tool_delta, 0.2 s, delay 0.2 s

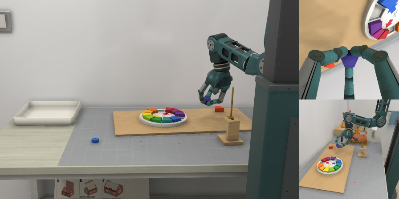R 232 399 1386, -28 86 43, -64 -50 59, 27, tips 0 -12 152, 10 6 152, -36 21 153. Base. Camera 497, 0 28 96, 100 -1 0

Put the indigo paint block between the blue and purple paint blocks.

R536525521524524405485t500503499i496498498m508495498 B500500500
